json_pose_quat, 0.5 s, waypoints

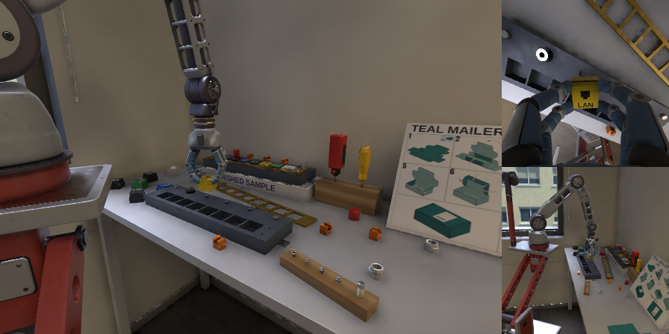R 476 -355 109, 0 1 -100, -52 -85 0, 33, tips 18 -25 145, 18 24 145, -18 25 145, -18 -24 145. Camera -221 -188 324, 88 -39 -25, -41 -91 -1
{"arm": {"position": [0.476, -0.355, 0.109], "rotation": [0.003, -0.963, 0.270, 0.001], "gripper": 0.033, "thumb": [0.018, -0.025, 0.145], "index": [0.018, 0.024, 0.145], "middle": [-0.018, 0.025, 0.145], "ring": [-0.018, -0.024, 0.145]}}

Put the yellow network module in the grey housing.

{"arm": {"position": [0.364, -0.358, 0.093], "rotation": [0.002, -0.869, 0.495, 0.006], "gripper": 0.018, "thumb": [0.018, 0.010, 0.126], "index": [0.018, -0.026, 0.113], "middle": [-0.018, -0.025, 0.113], "ring": [-0.018, 0.026, 0.113]}}
